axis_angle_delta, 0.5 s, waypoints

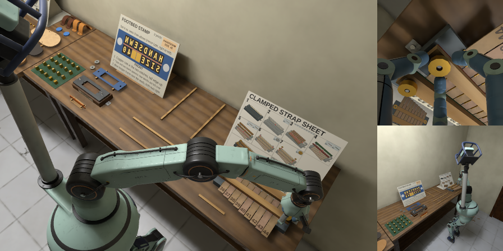R 376 -559 889, 0 0 -100, -32 95 -1, 35, tips 0 -26 147, 22 13 147, -22 13 146. Base. Camera -167 -527 1954, 47 39 -79, 64 -77 0

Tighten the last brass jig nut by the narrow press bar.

position: 0.0 0.0 0.0; rotation: -0.02 -0.03 -1.00 0.6; gripper: 2.5; thumb: 0.0 0.5 0.0; index: -0.5 -0.3 0.0; middle: 0.5 -0.3 0.0
base: 0.0 0.0 0.0
